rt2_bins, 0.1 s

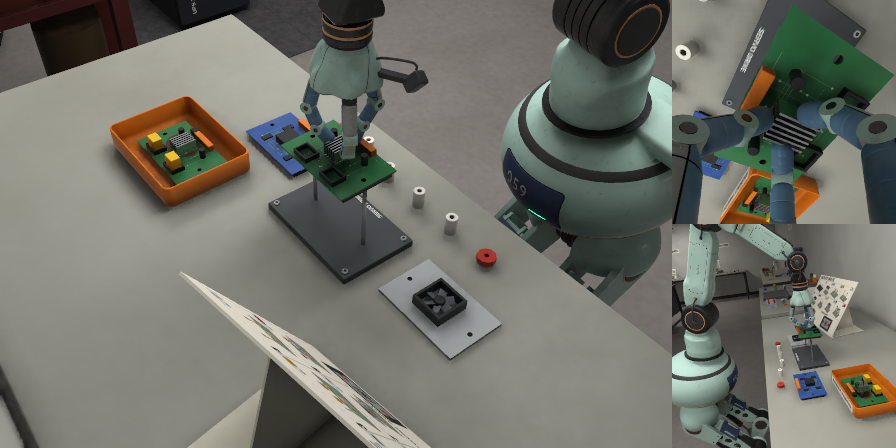R 389 -17 155, 3 0 -100, 99 13 3, 23, tips 0 -17 144, 18 9 145, -18 9 145. Base. Camera 751 629 732, -34 -63 -70, -88 48 0

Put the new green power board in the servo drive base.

0 128 128 126 128 126 128 241 128 128 128 128 128 128 128 128 128 128 128 128
